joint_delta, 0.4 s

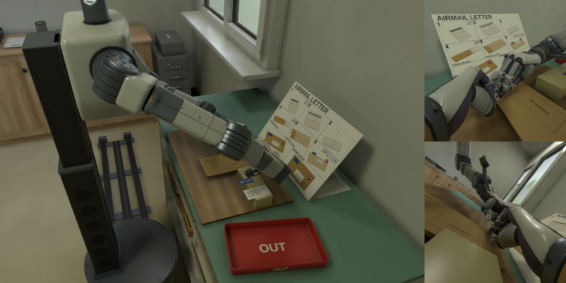R joints 62 26 -118 44 18 71 44, 540 -86 44, -2 70 -71, -2 71 70, 0, tips 15 40 124, 24 53 125, 6 53 124, -10 43 56, -22 42 51. L joints 24 23 -59 88 5 -20 67, 537 -54 48, 16 -63 -76, -92 19 -35, 0, tips 21 -44 80, 17 -48 124, 7 -44 74, -10 -40 66, -23 -38 59. Torso joints 792. Base. Camera 58 -1005 854, 27 76 -60, 95 -32 2

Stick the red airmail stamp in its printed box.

R497497500493499502500500t500505498i500497499m499498499r500499500l501499501 L495490502484493510498500t500500500i500500500m500500500r500500500l500500500 B500500500
